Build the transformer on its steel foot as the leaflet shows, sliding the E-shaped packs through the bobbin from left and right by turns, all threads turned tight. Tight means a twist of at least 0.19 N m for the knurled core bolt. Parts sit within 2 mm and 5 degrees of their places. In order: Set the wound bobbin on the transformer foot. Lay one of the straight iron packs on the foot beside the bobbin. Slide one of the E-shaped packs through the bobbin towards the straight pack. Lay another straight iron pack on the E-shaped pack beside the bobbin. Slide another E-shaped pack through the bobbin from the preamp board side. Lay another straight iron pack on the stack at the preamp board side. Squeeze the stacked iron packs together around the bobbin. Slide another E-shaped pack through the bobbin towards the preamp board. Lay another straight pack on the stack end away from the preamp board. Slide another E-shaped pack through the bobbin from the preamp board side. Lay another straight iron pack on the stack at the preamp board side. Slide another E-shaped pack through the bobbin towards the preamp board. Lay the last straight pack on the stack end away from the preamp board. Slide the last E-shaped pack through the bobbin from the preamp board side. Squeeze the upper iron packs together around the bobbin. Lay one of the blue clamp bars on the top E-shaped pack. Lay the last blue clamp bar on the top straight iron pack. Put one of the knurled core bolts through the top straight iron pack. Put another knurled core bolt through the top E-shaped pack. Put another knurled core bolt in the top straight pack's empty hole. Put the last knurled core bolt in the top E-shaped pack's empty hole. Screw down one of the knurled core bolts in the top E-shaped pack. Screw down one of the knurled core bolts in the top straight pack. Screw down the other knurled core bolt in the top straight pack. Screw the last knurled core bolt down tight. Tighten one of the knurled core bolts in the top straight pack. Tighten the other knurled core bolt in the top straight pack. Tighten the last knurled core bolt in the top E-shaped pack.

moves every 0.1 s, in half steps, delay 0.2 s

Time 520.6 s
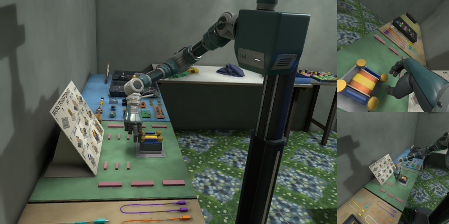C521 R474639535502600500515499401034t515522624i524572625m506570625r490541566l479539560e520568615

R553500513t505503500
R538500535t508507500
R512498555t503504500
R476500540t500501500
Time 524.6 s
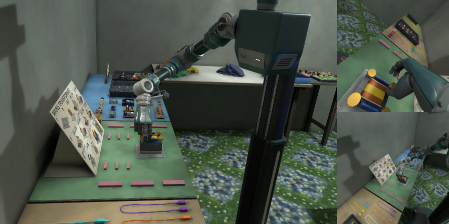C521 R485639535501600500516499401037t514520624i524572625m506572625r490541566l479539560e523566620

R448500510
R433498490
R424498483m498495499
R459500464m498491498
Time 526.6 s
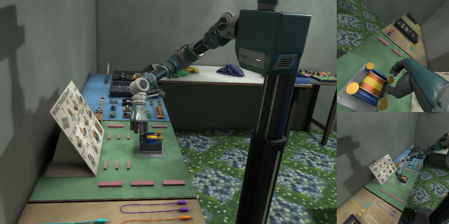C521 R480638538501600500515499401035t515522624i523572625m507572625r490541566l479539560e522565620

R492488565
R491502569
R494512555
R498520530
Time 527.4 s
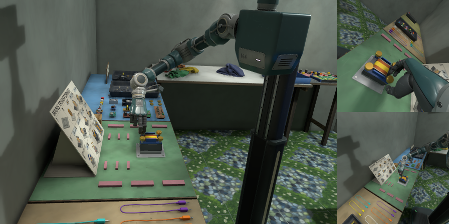C521 R477638554502600499514499401035t515522624i523572625m507572625r490541566l479539560e525557627

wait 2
R504500499
R510500498501498502500
R532500501
R550498508
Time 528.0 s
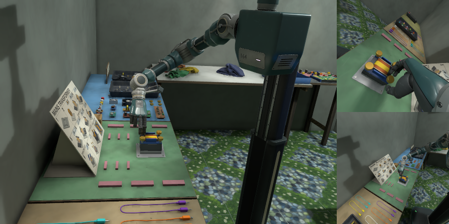C521 R477638553501600499515499401035t515522624i523572625m507572625r490541566l479539560e525558627

R537498521
R508498527
R472500517
R447500500
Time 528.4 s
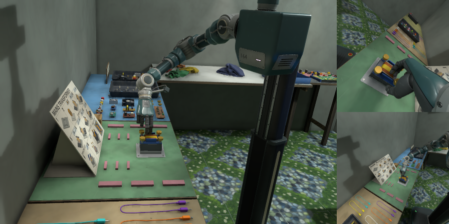C521 R484638556501600500515500401035t515522624i523572625m507572625r490541566l479539560e527553631

R434498488m499499500
R433500484
R466500465i499495500m499494499
R508500446i499495500m500499500
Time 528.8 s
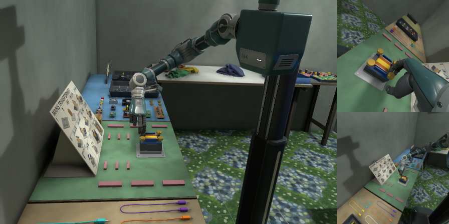C521 R474638556501600499516499401039t515522624i525578626m507574626r490541566l479539560e525557627

R540496458
R552496485m500501500e509482520
R553498506
R554500514t506503500i500501500
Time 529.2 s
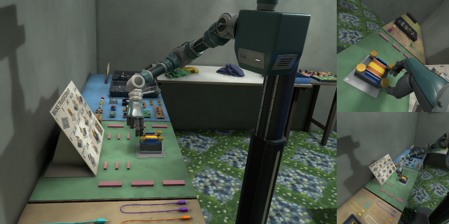C521 R475638548500600500515500401036t512520624i523571626m506572626r490541566l479539560e523561623

R540500534t509507500
R513498553
R476500540t500501500
R449500512
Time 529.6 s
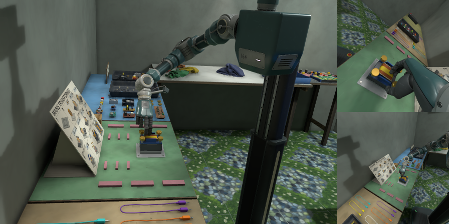C521 R484638554501600500515500401036t516522624i523572626m506572626r490541566l479539560e526555630

R435500492
R433500484m498492499
R464500464i499495499m499493498
R508500446i499494499m500499499
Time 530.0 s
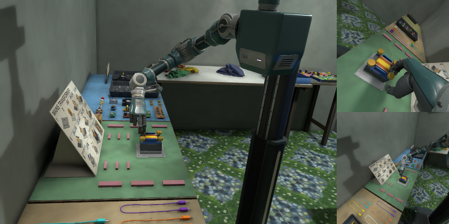C521 R474638556501600499516499401039t515522624i525578626m507574626r490541566l479539560e525557627

R541498460i500499500m500501500
R552496485
R553498504
R555500512t506503500
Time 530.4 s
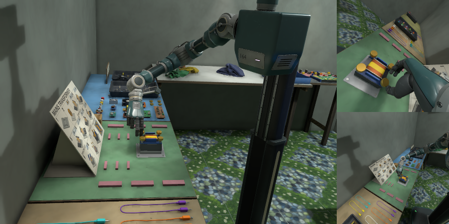C521 R475638549500600500515500401036t512521624i523572625m506572625r490541566l479539560e522561623

R540500534t509507500
R512498555
R476500540t500501500
R448500510
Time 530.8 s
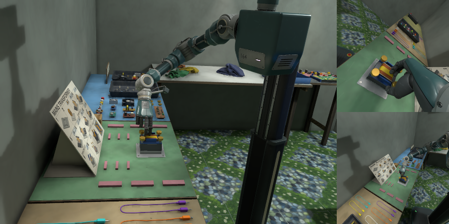C521 R484638554501600500515500401035t516522624i524572626m506572625r490541566l479539560e526555630

R433498492
R433500486m498492499
R466500464
R508500446i499494499m500499500e486516479
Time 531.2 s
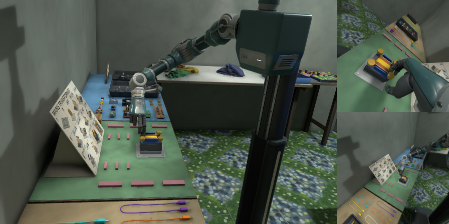C521 R474638556501600499516499401039t515522624i525578626m506574626r490541566l479539560e525557627

R540498458i500498500
R552496485i500499500
R555498504i500501500
R554500514
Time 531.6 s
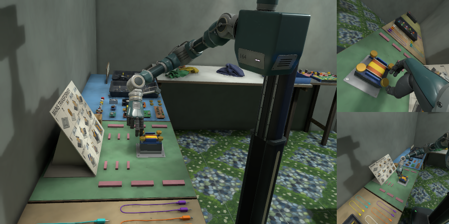C521 R475638548501600500515500401036t512521624i524571626m506572625r490541566l479539560e522561624

R540500534t509507500
R511498553
R476500540t500501500
R449500512
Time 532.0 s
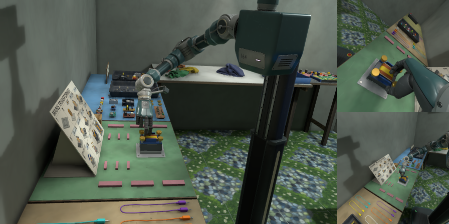C521 R484638554501600500515500401035t516521625i524572625m506572625r490541566l479539560e526555630

R433498492
R433500484
R466500464i499495499m499494498
R508500446i499494499m500499499
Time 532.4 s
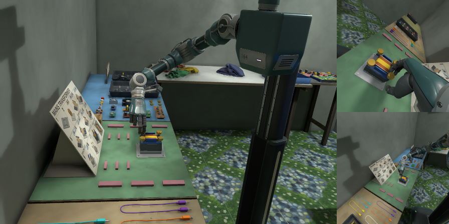C521 R474638556501600499516499401039t515522625i525578626m506574626r490541566l479539560e524557627

R538498459i500498500
R552496485
R555498506i500501501
R556500514t506503500i500501500
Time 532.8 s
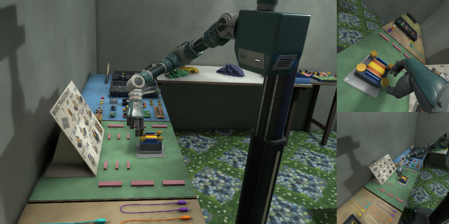C521 R475638548501600500515500401036t512521625i524571625m506572625r490541566l479539560e522561623

R540500534t509507500
R509498554
R474500541t500501500
R449500512t499500500
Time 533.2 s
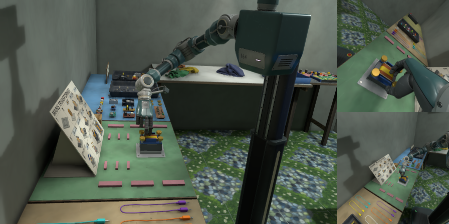C521 R484638553501600500515500401036t515521625i524572625m506572625r490541566l479539560e526555630

R435500492e475530466
R433500484m498492499
R464500464i498495500m499493500
R508500446i499494499m500499500
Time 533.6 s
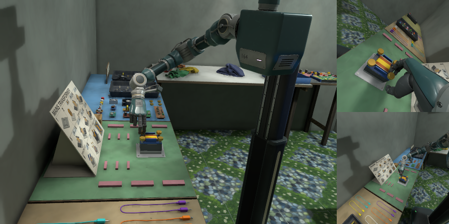C521 R474638556501600499516499401039t516522625i525578626m506574625r490541566l479539560e524557627

R540498458i500499500
R552496485
R553498506
R554500508
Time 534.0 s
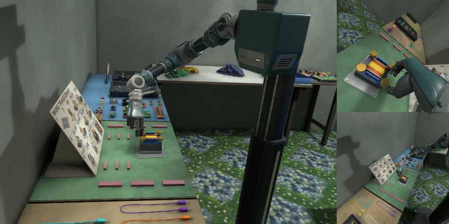C521 R475639548501600500515500401036t512521624i524571625m506572625r490541566l479539560e522561623

R539500503t508507500
R515498499t504506499
Rt501501500
Rt499499500
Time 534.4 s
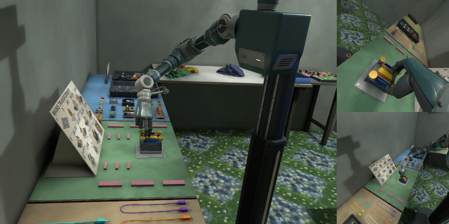C521 R484638550501600500515500401035t516522625i524572625m506572625r490541566l479539560e525556628

hold
hold
R505500530
R500500558
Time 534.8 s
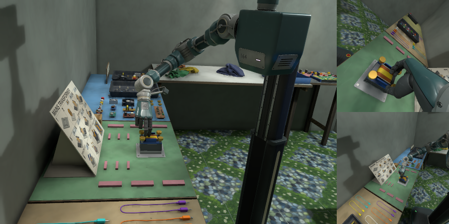C521 R483639550501600500515499401035t515522624i524572625m506572625r490541566l479539560e525556628

R478498544
R453498511
R435498490
R432500482m498492499
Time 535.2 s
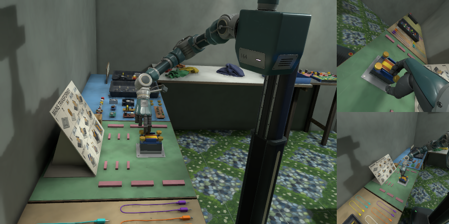C521 R481639558502600499516499401037t515521624i524572625m508576626r490541566l479539560e526553631

R464500464m499493499
R506500447i498494499m500499500
R538498459i500499500
R551496483
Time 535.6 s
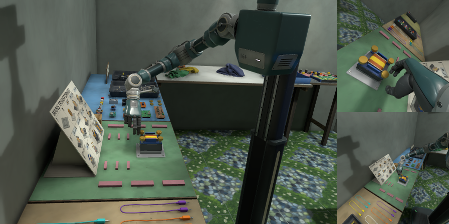C521 R471639552501600499515499401035t515521624i524573626m506571625r490541566l479539560e522560624

R555498504
R556500514t506503500e515468531
R541500536t508508500
R512498555
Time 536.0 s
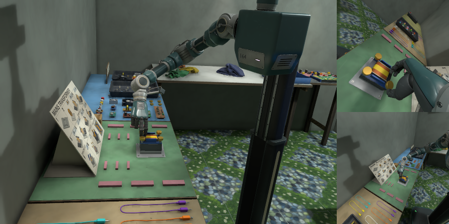C521 R480639550501600500515500401042t511515625i524572626m506572625r490541566l479539560e524559626

R476500539t500501500
R448500510
R433498492
R433500484m498493499
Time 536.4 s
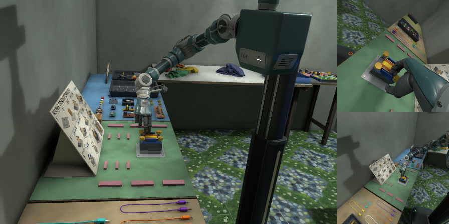C521 R481639557502600499516499401036t516522624i524572626m508575626r490541566l479539560e526553631

R466500464i498495499m499494498
R508500446i498494499m500499500
R538498459i499499500
R552496485
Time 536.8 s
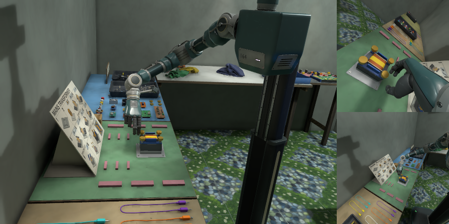C521 R471639552501600499515499401035t515522624i524572625m506571625r490541566l479539560e522560624

R555498506
R556500514
R540500534t509508500i501500500
R511498553t503505500
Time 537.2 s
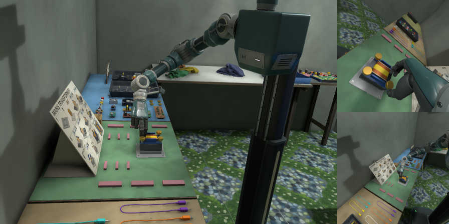C521 R480639550501600500515500401041t511516625i523572626m506572625r490541566l479539560e524558626

R474500541t500501500
R449500512
R435498492
R433500484m498492498
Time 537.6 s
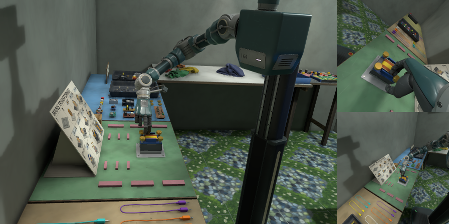C521 R481639558502600499516499401036t516522625i524572626m508576626r490541566l479539560e526553631

R464500464
R508500446i498494499m500499500
R540498458i499499500e501498502
R552496485
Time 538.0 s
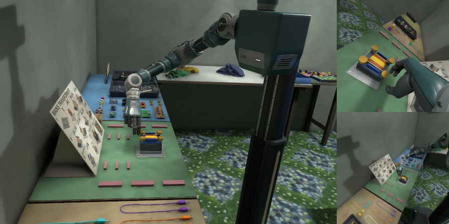C521 R471639552501600499515499401035t515522625i524572626m506571625r490541566l479539560e522560624

R553498506
R556500514
R542500534t509507500
R512500555
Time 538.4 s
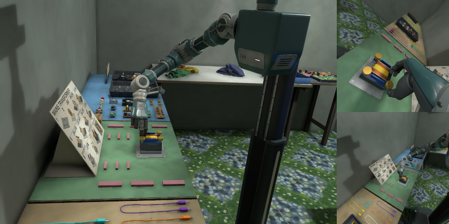C521 R480639550501600500515500401041t510515625i523572626m506571625r490541566l479539560e524558626

R474500541t501501500
R449500512t499500500
R435498490
R433500484m498493498
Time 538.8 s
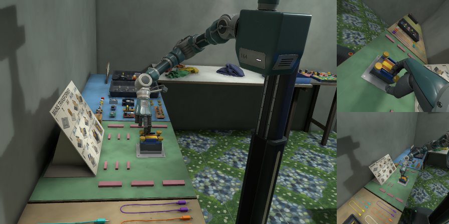C521 R481639558502600499516499401036t516522625i523572626m508575626r490541566l479539560e526553631

R462500465m498493498
R506500447i499494499m499498500
R540496458i500499500m500500501
R552496485m501501500
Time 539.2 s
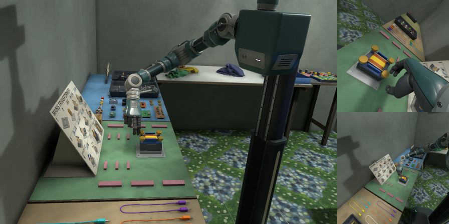C521 R471639552501600499515499401035t515522625i523572626m506571625r490541566l479539560e522560624

R555498504
R556500514
R543500536t512506500
R513500555t506506499
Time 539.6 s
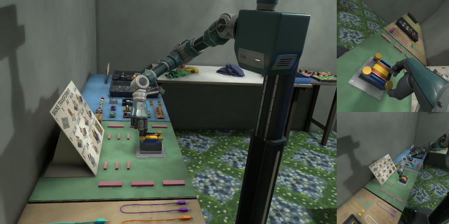C521 R478639549500600500515500401040t506516624i524572626m506571625r490541566l479539560e524558626

R476500540t501501500
R449500512t498500500
R433498490t498499500
R427498482m497495500
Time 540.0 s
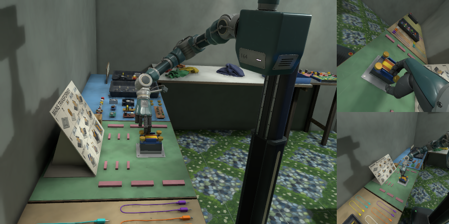C521 R482639558502600499516499401036t517522624i524572626m508574625r490541566l479539560e526553631

R459500464m498492499
R506500447i499494499m499498500e487514481
R538498459i500499499
R552496485m500501500
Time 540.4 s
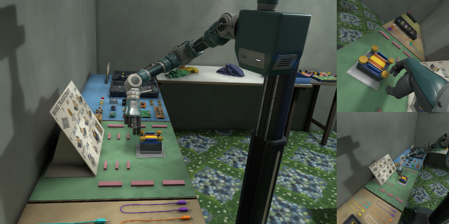C521 R471639552501600499516499401035t515522624i524572626m506571625r490541566l479539560e522560624

R555498506i500501500
R555500512t507502501
R539500520t511506501
R510500526t506506500
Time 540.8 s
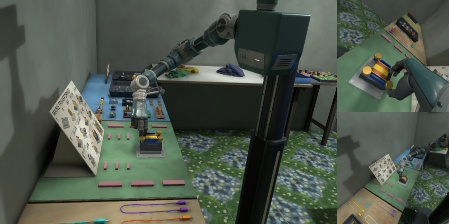C521 R480639550500600500515500401041t509515624i524572625m506572625r490541566l479539560e523558626

R477500519t501502500
R461500504t499500500
R473498495t498499500
R492498496
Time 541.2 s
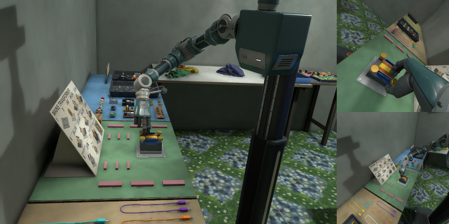C521 R481639554501600500515500401035t517522625i524572625m506572625r490541566l479539560e525555629

R504500499
hold
hold
hold
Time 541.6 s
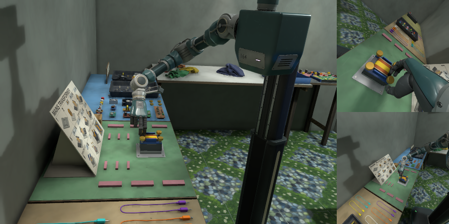C521 R477639553501600500515499401035t515522625i524572625m506572625r490541566l479539560e524557627

hold
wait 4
R502486499
R504476499
R504474499
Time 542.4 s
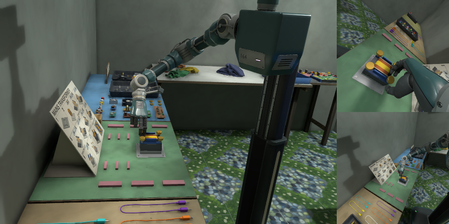C521 R477639553501600500515499401035t515522625i524572625m506572625r490541566l479539560e524557627

R504480501
R502488499
hold
R502498499
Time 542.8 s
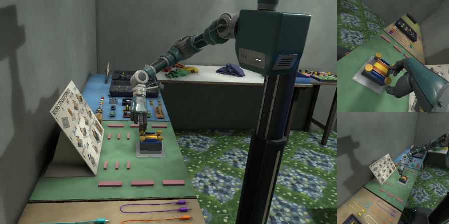C521 R478634553501600500515500401035t515522625i524572625m506572625r490541566l479539560e524554629

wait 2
Rt500496500i500505501m500496498
Rt499486501i497516502m499483487
Rt500475500i495525500m499474469
Rt500473498i493524498m500478461
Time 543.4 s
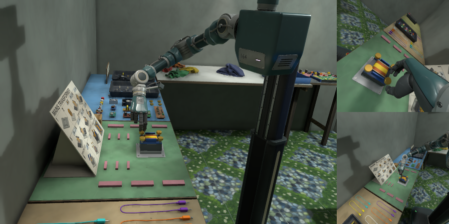C521 R478634553501600500515499401036t515521625i524573626m506571625r490541566l479539560e524554629

Rt500480497i494517496m501490470
Rm501498481
hold
Ri500503499m500500495
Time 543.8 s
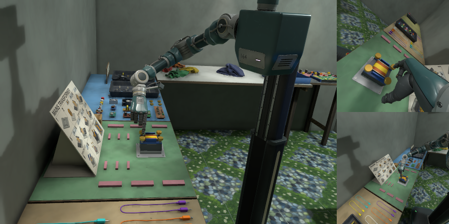C521 R478634553501600500515499401067t515492624i516603625m506543584r490541566l479539560e524554629

hold
hold
hold
hold
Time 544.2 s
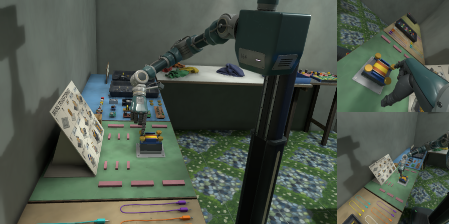C521 R478634553501600500515499401070t515488623i515603625m506543574r490541566l479539560e524554629

R502498499500488500500t501510502i500495501
R501498497500474500500t501516502i500489501
R503500497500468500500t500516501i499489500
R504500499500468500500t500511500i500493499
R504500499500466500500t500510499i500492499
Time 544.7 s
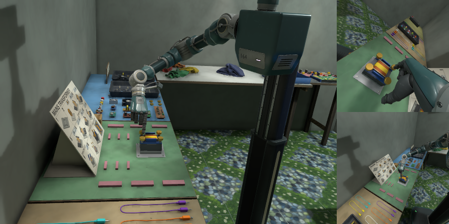C521 R477634553501600499524499403059t515497625i515597626m506543574r490541566l479539560e523555627

R502498499500466500500t500513500i500488500
R502498499500466500500t500513500i500488500
R502500499500466500500t500509500i500488500
R504500499500470500500t501506499i501492499m500500499r500500499l500500499
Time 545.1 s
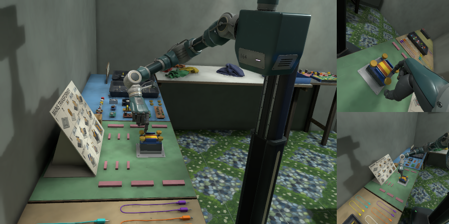C521 R477634553501600499548499412036t515512624i515584625m506543574r490541566l479539560e520559623

R504498499500476500500t500498500i500499500m501500500r500499500l501500500
R504498499500486500500t500498500i500499500m500500501
Rt500512498i501486498m500500499r500500499l500500499
Rt500501500i500499500m499500500r500500501l500501500
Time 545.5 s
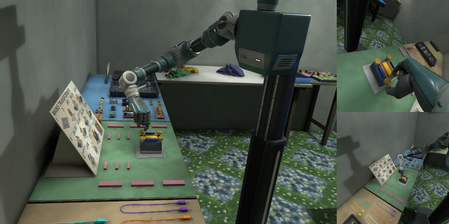C521 R477634553501600499566498425022t516521624i516573625m506543574r490540565l479539559e517561619

Rt500507499i500494499r500501500
Rt500495501i499506501m500500501r500500501l500500501
hold
hold
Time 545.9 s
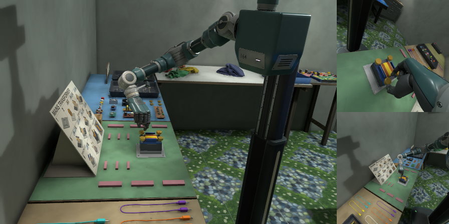C521 R477634553501600499568498426016t515525624i516568625m506543574r490540566l479540559e516561618

hold
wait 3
R502500499
R502510499
R504520499
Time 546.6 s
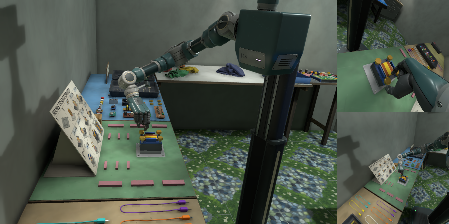C521 R477634553501600499567498426021t515522624i515572625m506543574r490540566l479539560e516561618

R504522499
R502520499
hold
R504502499
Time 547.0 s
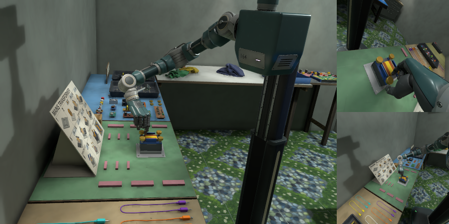C521 R477638553502600499567498426021t515522624i515572625m506543574r490540566l479539560e517563617

hold
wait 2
R502498499503498501500t500505500i500496500
R500498500
Rt500505500i500495500
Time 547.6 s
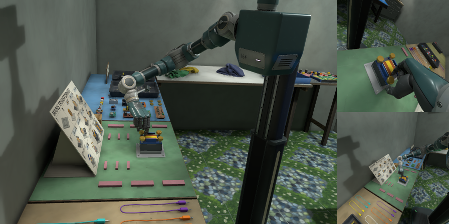C521 R477639553501600499567498426021t515522624i515572625m506543574r490540566l479539560e517564616

Rt500504500i500495500
Rt500504500i500495500
Rt499504500i500495500
Rt500501500i499500500
